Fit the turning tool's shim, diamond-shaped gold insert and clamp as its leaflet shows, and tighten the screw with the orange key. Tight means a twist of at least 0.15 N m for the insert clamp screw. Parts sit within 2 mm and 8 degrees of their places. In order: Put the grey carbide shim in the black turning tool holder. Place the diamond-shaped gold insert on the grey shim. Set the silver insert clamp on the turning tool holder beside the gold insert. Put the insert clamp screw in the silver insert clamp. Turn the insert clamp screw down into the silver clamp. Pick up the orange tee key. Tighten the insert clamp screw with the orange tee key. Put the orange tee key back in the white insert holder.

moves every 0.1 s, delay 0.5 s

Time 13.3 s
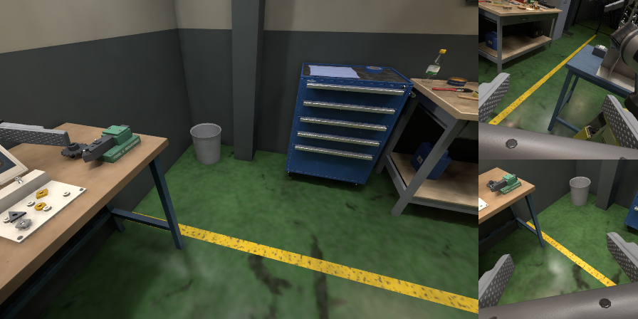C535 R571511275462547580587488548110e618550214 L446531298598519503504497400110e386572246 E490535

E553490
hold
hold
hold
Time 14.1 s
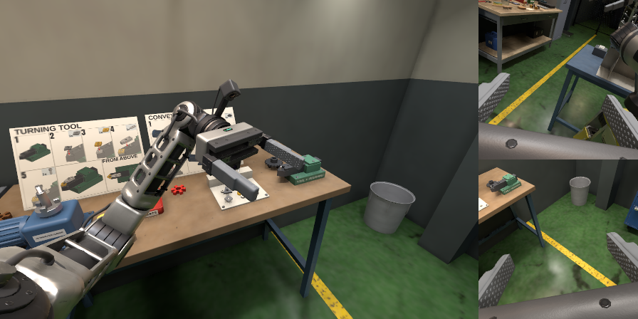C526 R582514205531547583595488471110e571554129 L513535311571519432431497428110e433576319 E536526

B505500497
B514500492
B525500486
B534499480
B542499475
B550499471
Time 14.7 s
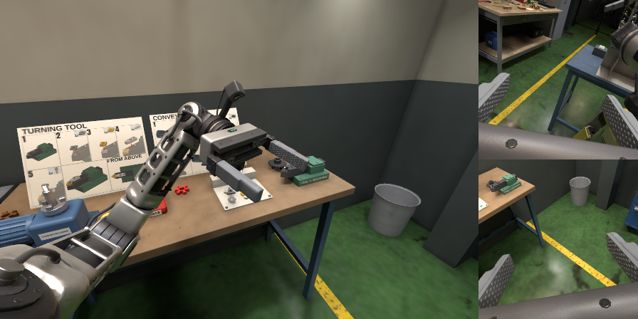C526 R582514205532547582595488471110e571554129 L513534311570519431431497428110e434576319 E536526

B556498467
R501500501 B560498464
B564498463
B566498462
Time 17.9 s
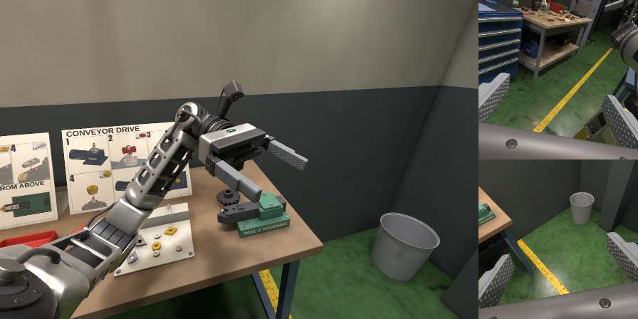C526 R583514205531547582595488471110e571553129 L513535311570519432431497428110e433576319 E536526

R499500498 L501500500
hold
hold
R501500501
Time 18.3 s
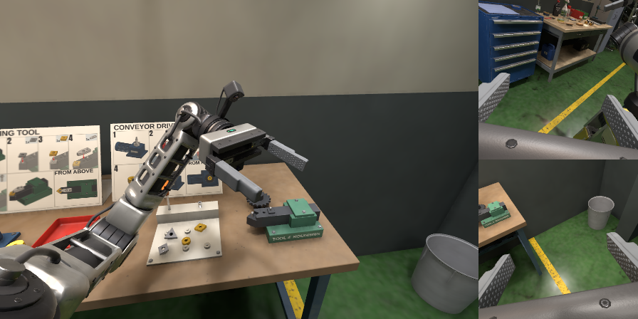C526 R582514205531547582595488471110e571553129 L513535311570519432431497428110e433576319 E536526

hold
hold
hold
L496503503501496501460
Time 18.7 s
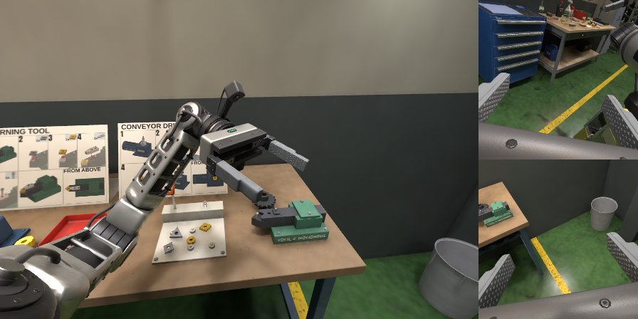C526 R582514205531547582595488471110e571554129 L513535311570519431431497428110e434576319 E536526

L490508507502492502460
L482515512503485505460
L475521517505478507473
L470525521505474509500
L467528523505472510500e463508462
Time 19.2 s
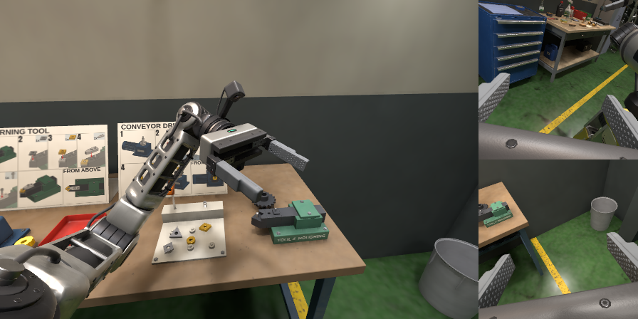C526 R582514205531547582595488471110e571554129 L513535311571519432431497428110e432576318 E536526

L465530524504472511500e474514460
L464531524502471511500
L464532524501471511500
L464533523500471512500
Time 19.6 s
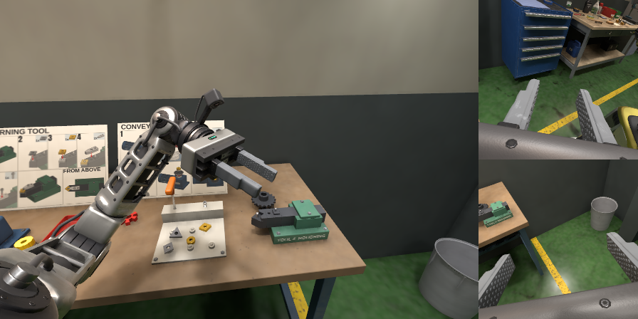C526 R582514205531547582595488471110e571554129 L504542317584529455454497411043e414576308 E536526

L464534522498471512500
L464534521497470511500
L464535520496470511500
L464536519495471511500
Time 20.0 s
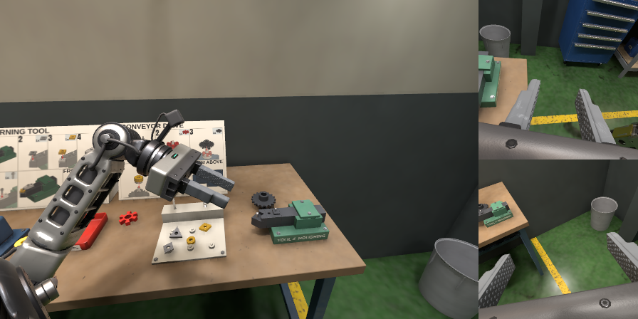C526 R582514205531547582595488471110e571554129 L488555328589545496497497400043e405583289 E536526

L465538518494471510500
L467540516493471509500
L469542514492471508500
L472542512491471507500
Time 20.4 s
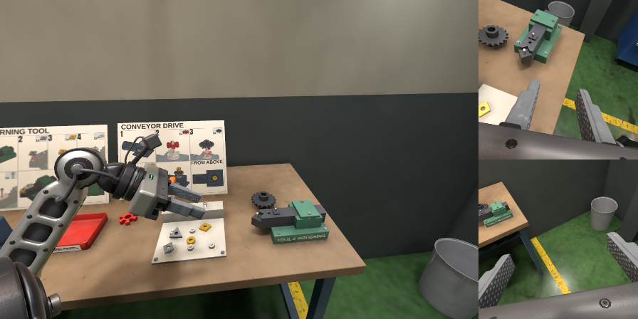C526 R582514205531547582595488471110e571554129 L472570338574560532542498409043e402587274 E536526

L478541509491472506500
L484538506492476505500
L489528502494483503500
L494517500496489502500
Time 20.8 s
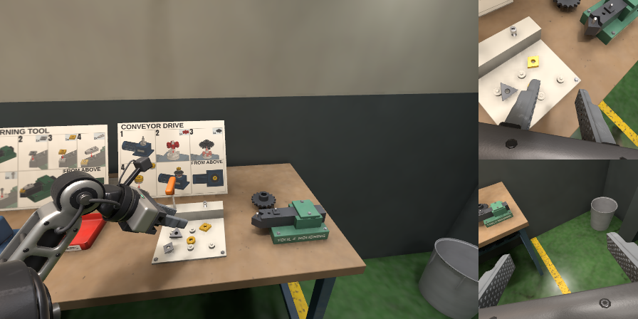C526 R582514205531547582595488471110e571554129 L456587345545573552577499436043e403589264 E536526

L498508500
hold
L500500500500500500500
hold
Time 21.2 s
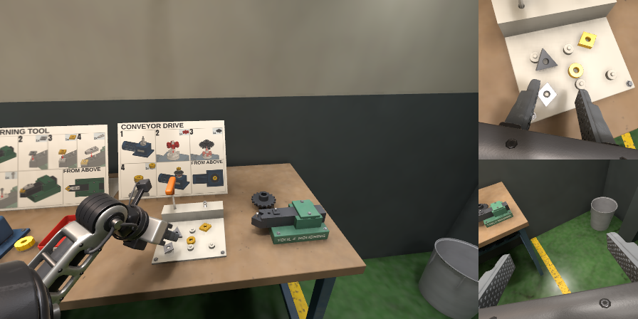C526 R582514205531547582595488471110e571554129 L447605349517582554595499470043e406592262 E536526

hold
L500502500
L500506501
L500510501
L500512500500499501500
L499513500
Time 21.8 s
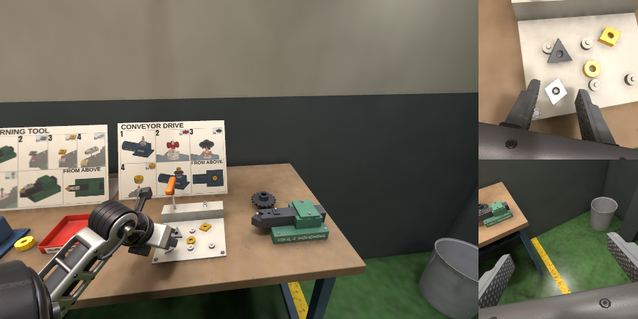C526 R582514205531547582595488471110e571554129 L446608349513584553597500477043e407592262 E536526

L500511500500500500500
L500507500
L500504500
hold
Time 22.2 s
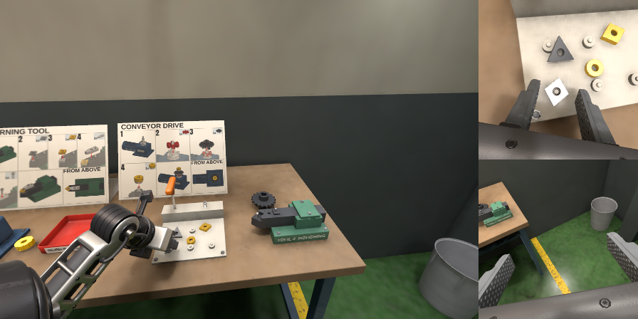C526 R582514205531547582595488471110e571554129 L446612349512584553597500478043e408593261 E536526

hold
hold
L500500500500500500481
hold
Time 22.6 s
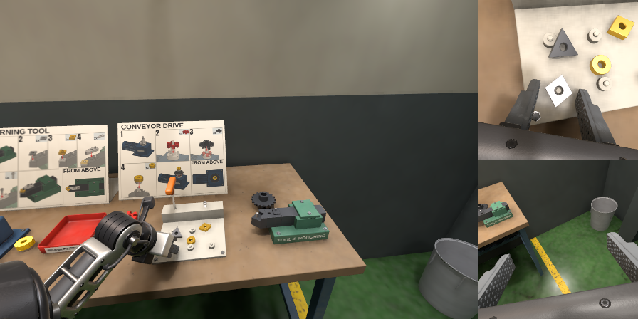C526 R582514205531547582595488471110e571554129 L446615349512584553597500478043e409593259 E536526

hold
hold
hold
hold
L500498500500500500490
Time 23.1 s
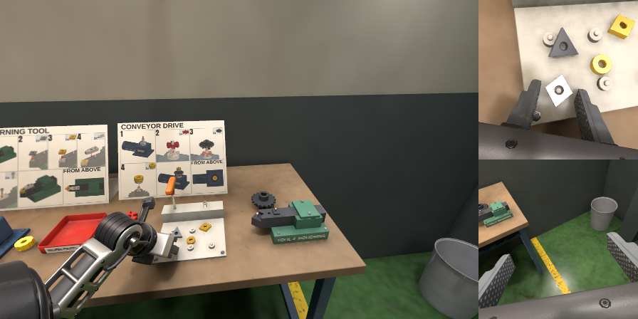C526 R582514205531547582595488471110e571554129 L446615349512584553597500478031e409593259 E536526

L500495500
L502488501500503500500
L505481502500507500500e497497512
L512476503500511500500e495495520
L519473506500515500500
L525474508500517500500
L531478510500518499500
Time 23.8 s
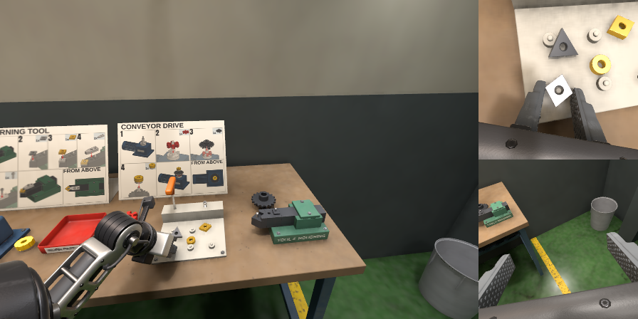C526 R582514205531547582595488471110e571554129 L447614349512584553597500477031e408593261 E536526

L535482511500519500500
L536485512500519500500
L537489512500519499500
L538491512500519499500
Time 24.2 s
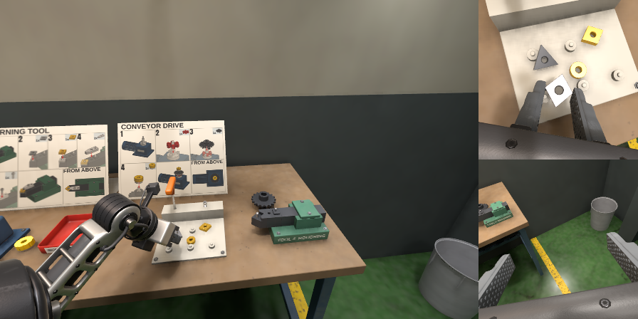C526 R582514205531547582595488471110e571554129 L453603351522584550591501459031e405590272 E536526

L538493512500519499500e514490533
L538495512500519499500e519493531
L539496512501519499500
L539498512501518499500
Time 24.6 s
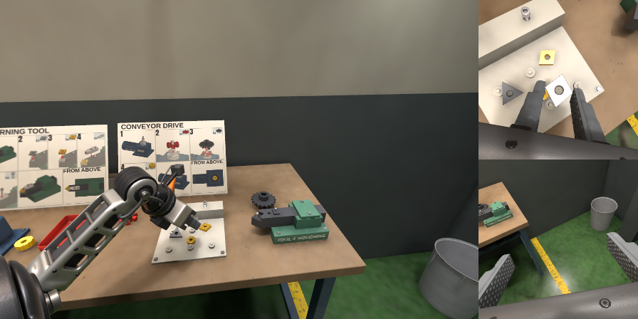C526 R582514205531547582595488471110e571554129 L468595356535584541576500435031e406584289 E536526

L539501512500518500500
L538504511500519500500
L534508510500518499500
L529511508501515499500
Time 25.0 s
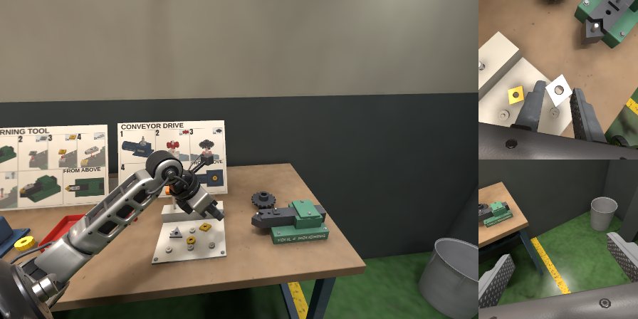C526 R582514205531547582595488471110e571554129 L485593361546584529554500416031e414580304 E536526

L520510505501511499500
L511508502500507499500
L505504501
L502501500500501500500
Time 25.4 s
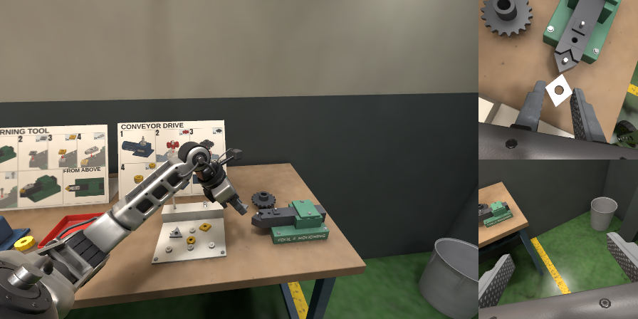C526 R582514205531547582595488471110e571554129 L501594367552584515528500404031e427578314 E536526

L500500500
hold
hold
L500501500
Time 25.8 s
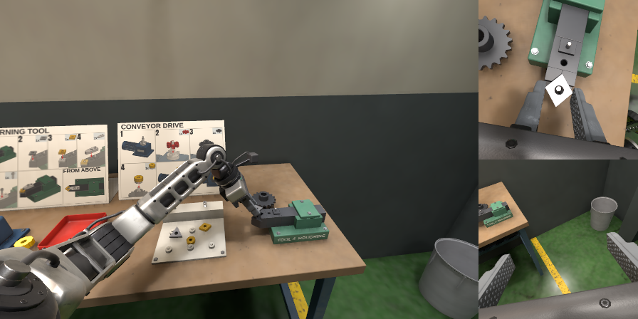C526 R582514205531547582595488471110e571554129 L509598369554584507513500401031e432578317 E536526

L500502500
L500504499
L500505499
L500507500
L500508500e503505497
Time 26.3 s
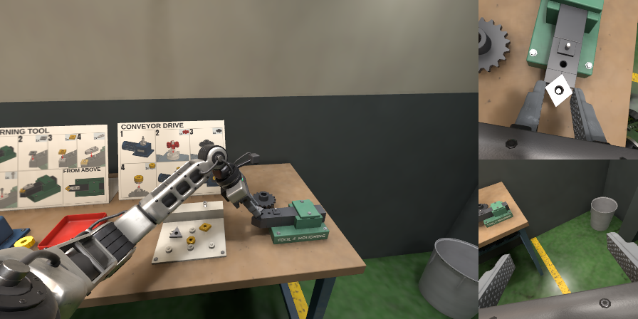C526 R582514205531547582595488471110e571554129 L509598369554584507513500401031e432578317 E536526

L500508500
L500507500
L500505500
L500503500
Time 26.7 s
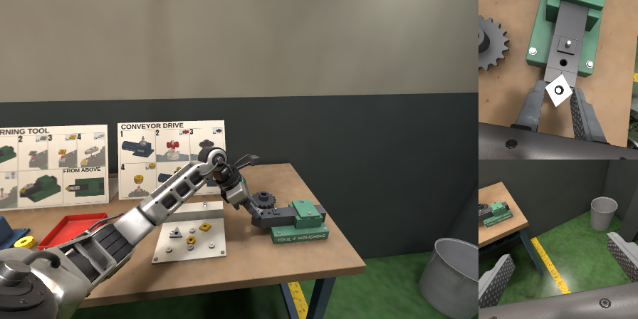C526 R582514205531547582595488471110e571554129 L509600368554584507513500401031e432579316 E536526

hold
hold
L500501500499500500514
L500501500499500500509
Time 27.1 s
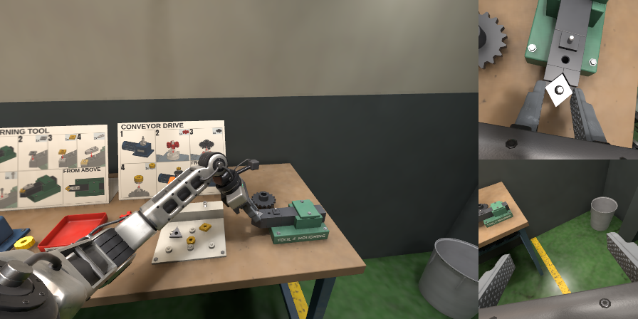C526 R582514205531547582595488471110e571554129 L509603368554584507513500401031e433580315 E536526

L501500500500500500500
hold
hold
hold
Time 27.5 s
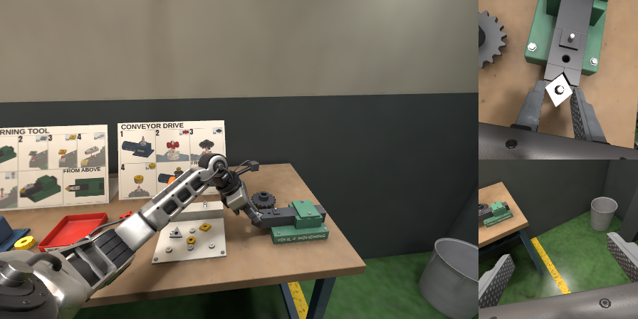C526 R582514205531547582595488471110e571554129 L509603369554584507513500401036e432580315 E536526

L500497500
L499494500
L496490500500497500500
L492487501500494501500
L485487502500490502500
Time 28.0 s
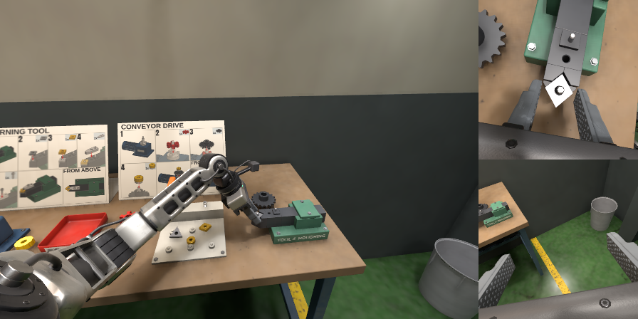C526 R582514205531547582595488471110e571554129 L509604369554584507513500401040e433580315 E536526

L479488503500486501503
L473493503499483501500
L470498503499483502495
L469501503499483502500e480501488
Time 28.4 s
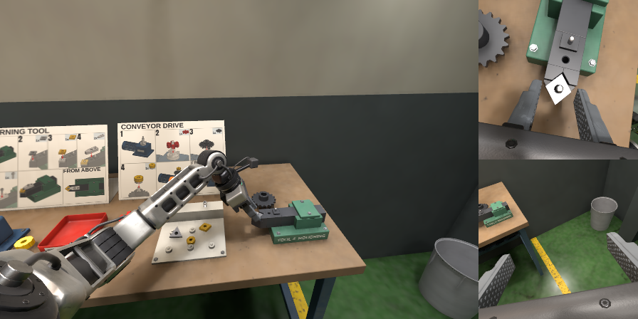C526 R582514205531547582595488471110e571554129 L507600369554584509517500401040e431579315 E536526

L468504503499482502500e482502486
L468507503499482502500
L469508503499482502500
L470511502499483501500
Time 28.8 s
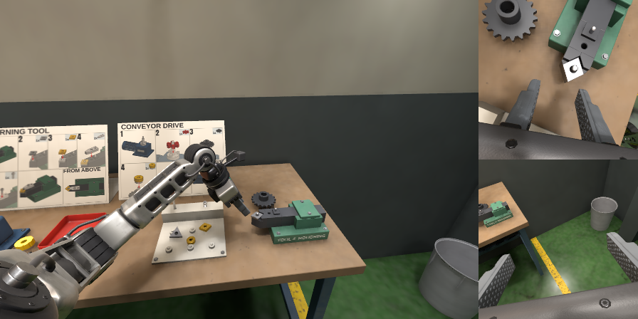C526 R582514205531547582595488471110e571554129 L498596370549585519537500407041e425578313 E536526

L472514502499483501500
L476516502499484502500
L482516501499486502500
L489513500499490501500
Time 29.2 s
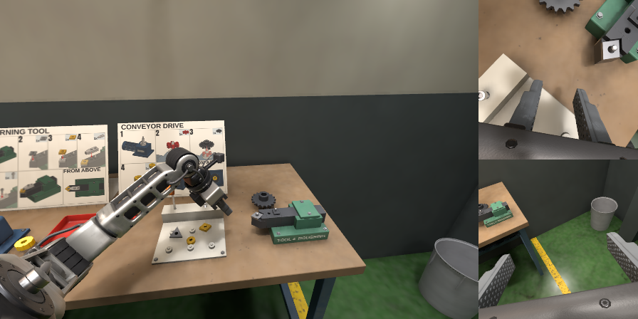C526 R582515205531547582595488471110e571554129 L482599371538587532564500423038e414579306 E536526

L494509500499494500500
L497505501499497500500
hold
hold
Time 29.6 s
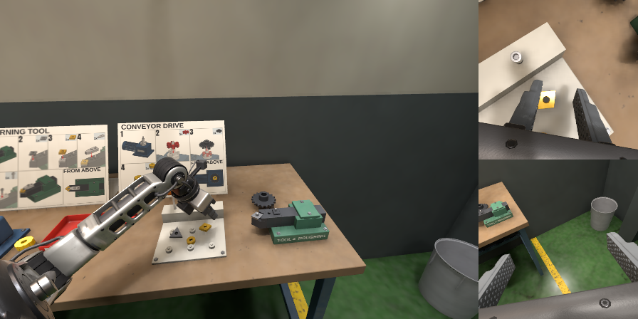C526 R582515205531547582595488471110e571554129 L471605372528588539581500441038e410580300 E536526

hold
L500502500
L500505500501500501500
L501509499
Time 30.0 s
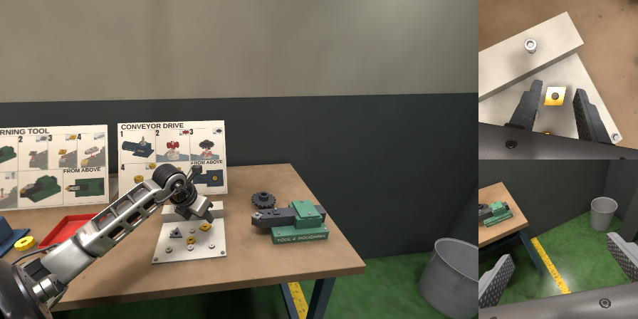C526 R582515205531547582595488471110e571554129 L470608372526588539584499446038e410581299 E536526

L501512499
L500513500e503507495
L500511500
L500507500
L500504500
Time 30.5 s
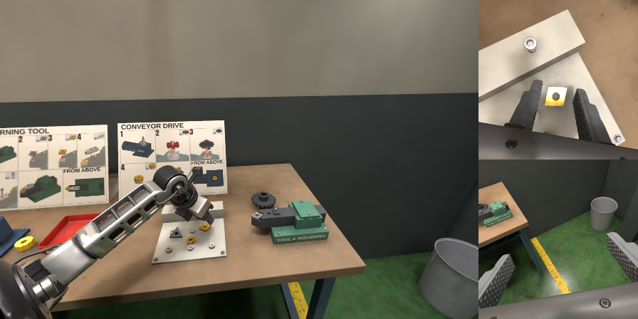C526 R582515205531547582595488471110e571554129 L470610372525588540584501446038e410582298 E536526

hold
hold
hold
L500500500500500500480
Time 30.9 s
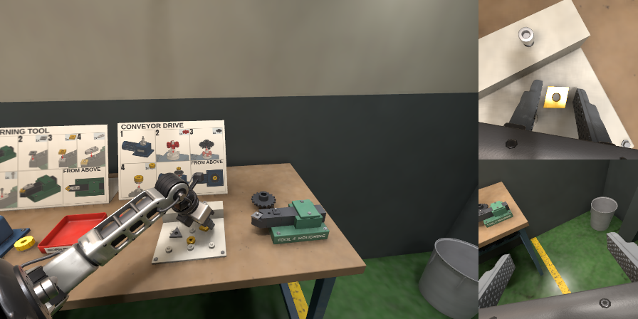C526 R582514205531547582595488471110e571554129 L470614372525588540584500446038e411584296 E536526

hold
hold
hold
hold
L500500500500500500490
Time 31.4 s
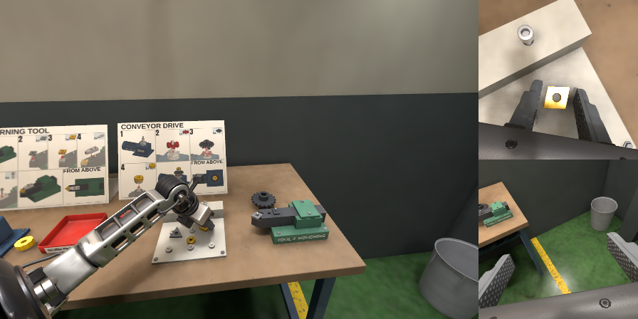C526 R582514205531547582595488471110e571554129 L470615372525588540584501446025e411584296 E536526

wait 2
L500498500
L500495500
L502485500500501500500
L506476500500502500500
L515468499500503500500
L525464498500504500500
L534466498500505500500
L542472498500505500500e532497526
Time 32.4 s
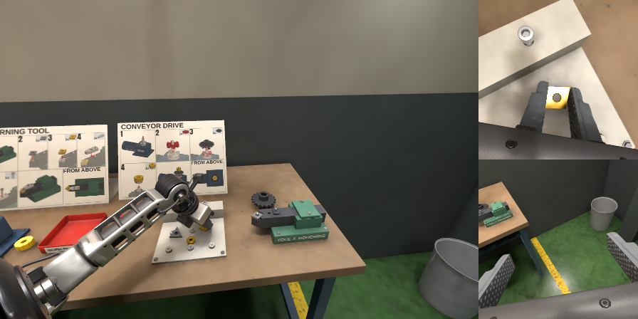C526 R582514205531547582595488471110e571554129 L470614372525588540584501446025e411584296 E536526

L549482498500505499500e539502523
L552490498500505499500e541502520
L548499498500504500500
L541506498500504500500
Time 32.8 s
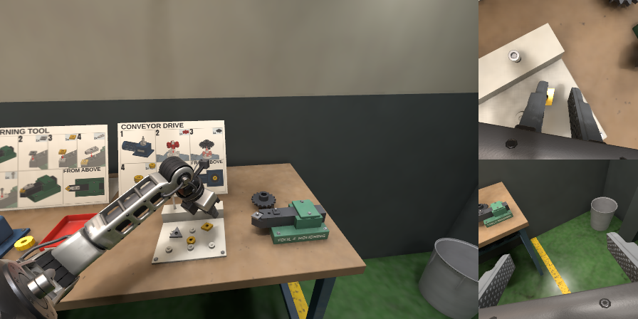C526 R582514205531547582595488471110e571554129 L478599371527588539581501441015e416579307 E536526

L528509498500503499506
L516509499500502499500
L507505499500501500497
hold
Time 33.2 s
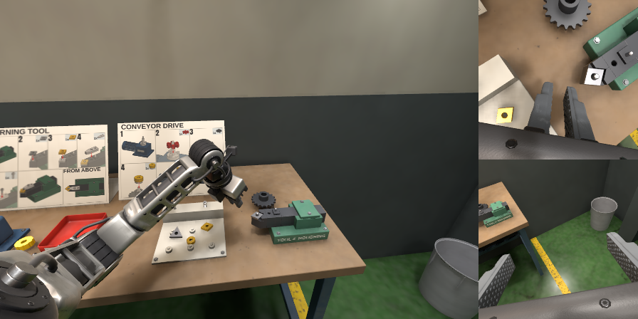C526 R582514205532547582595488471110e571554129 L500592370530588536576501435015e434580316 E536526

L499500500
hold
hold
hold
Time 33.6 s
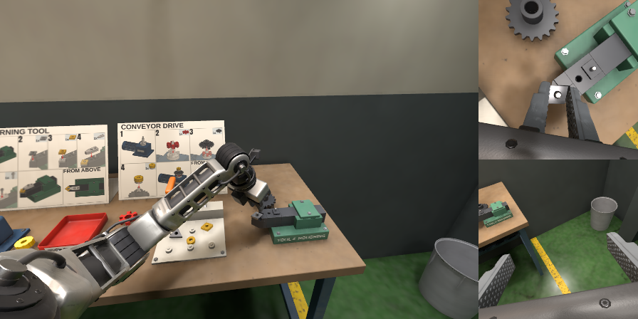C526 R582514205531547582595488471110e571554129 L511596370532588535574500432021e440581317 E536526

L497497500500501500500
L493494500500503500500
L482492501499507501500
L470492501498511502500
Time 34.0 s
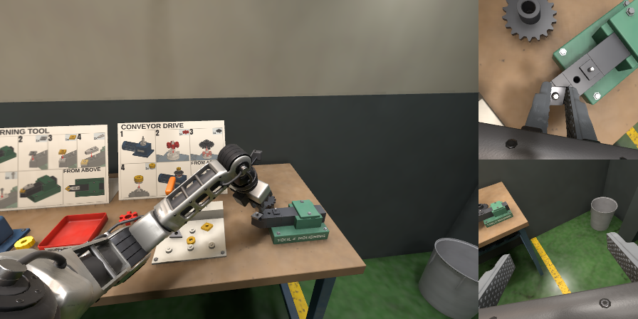C526 R582514205531547582595488471110e571554129 L511596370531588535574501432018e439581317 E536526

L458498502497515503500e468491495
L451507502497517504527
L450515502497517504500
L453521502497517504500
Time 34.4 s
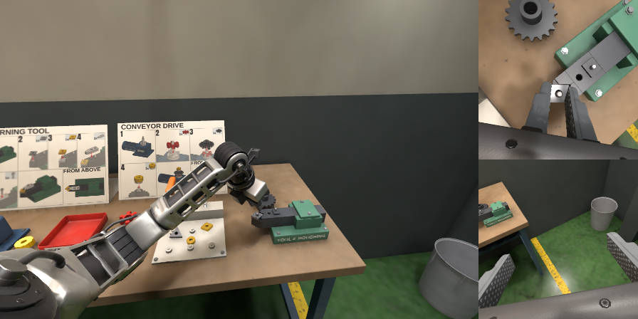C526 R582515205531547582595488471110e571554129 L507594370533589533570501428018e436579317 E536526

L460526502498516504500
L468528501498514503500e484499489
L479523501499510503500
L489516500500506502500
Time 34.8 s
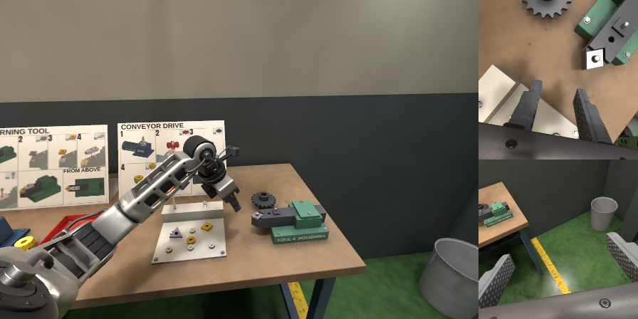C526 R582515205531547582595488471110e571554129 L486596371534592521550500414045e420575313 E536526

L496508500500503501500
L499502500
hold
hold
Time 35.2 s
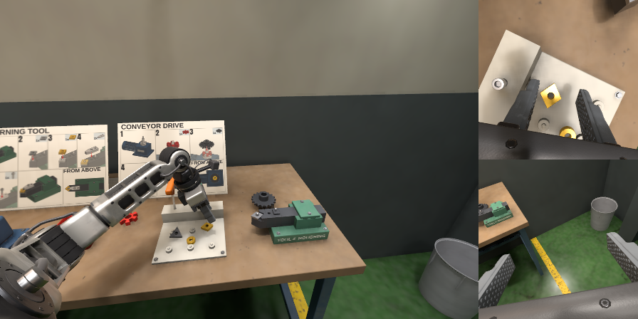C526 R582514205531547582595488471110e571554129 L472607371534594511531500405045e412573309 E536526

L500503500
L500506500
L500510500
L500512500
L500512500
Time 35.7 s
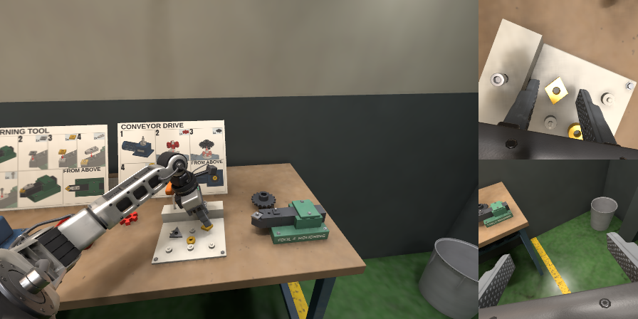C526 R582514205531547582595488471110e571554129 L471609371533594510529500404045e412573308 E536526

L500511500
L500508500500500501500
L500504500
L500501500
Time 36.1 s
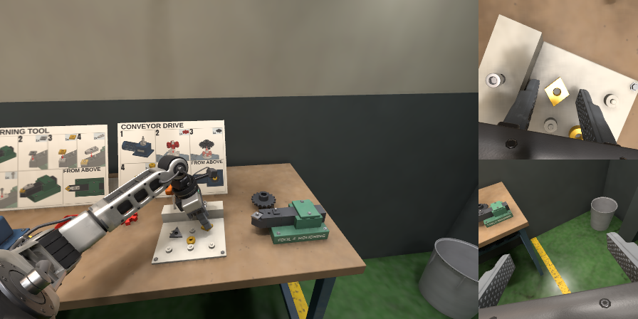C526 R582514205531547582595488471110e571554129 L471613371533594510529500404045e412574308 E536526

hold
hold
L500500500500500500480
hold
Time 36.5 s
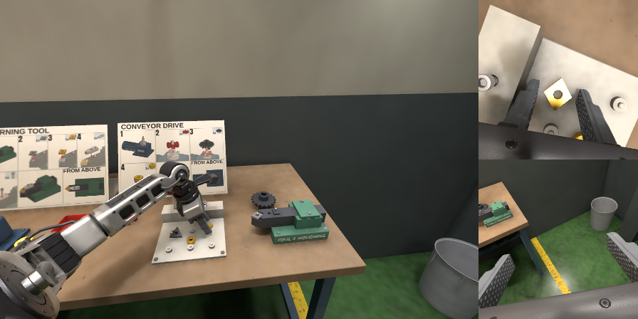C526 R582514205531547582595488471110e571554129 L471616371532594510529500404045e412575307 E536526

hold
hold
hold
L500500500500500500490
hold
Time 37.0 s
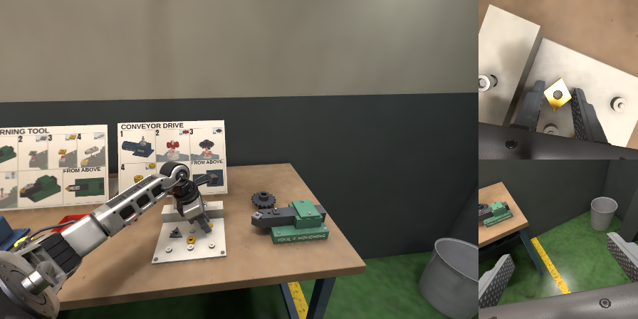C526 R582514205531547582595488471110e571554129 L471616371532594510529500404032e412575307 E536526

hold
L500498500
L500495500
L502486500500501500500
L506477499500502500500
L514468499500503500500
L523464499500504499500e516495516
L533466498500504500500e525498518
L541472497500505500500e532499520
L547481497500505500500e537500519
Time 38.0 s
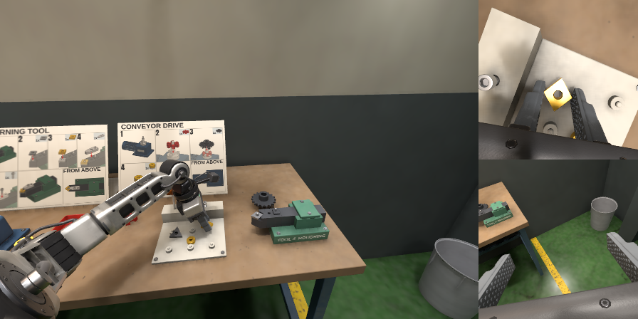C526 R582514205531547582595488471110e571554129 L472612371532594509528500404032e413573309 E536526

L550490496500504500500e539502516
L547498497500504499500e536503511
L540505498500504499500e531504506
L527509498
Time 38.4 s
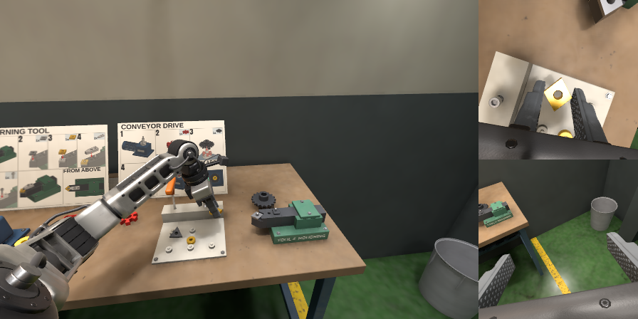C526 R582515205531547582595488471110e571554129 L483598370533594508522500402032e423572317 E536526

L515508498501502500500
L506504499
hold
hold
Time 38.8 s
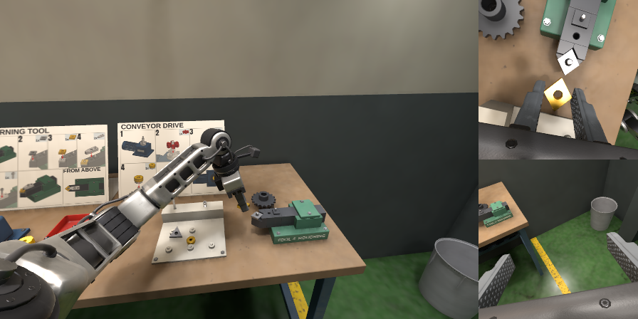C526 R582514205531547582595488471110e571554129 L504594369533594505515500401032e439573322 E536526

L500501500
hold
L500502501499500500500
L500504501
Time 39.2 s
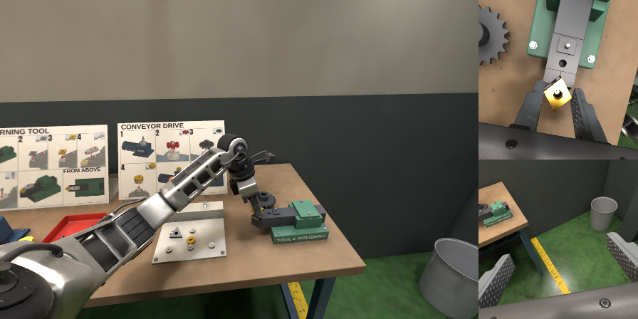C526 R582515205531547582595488471110e571554129 L510597368533594505513500401032e442573322 E536526

L500505500500500499500
L500506499
L499505500
L500505500
L500503500
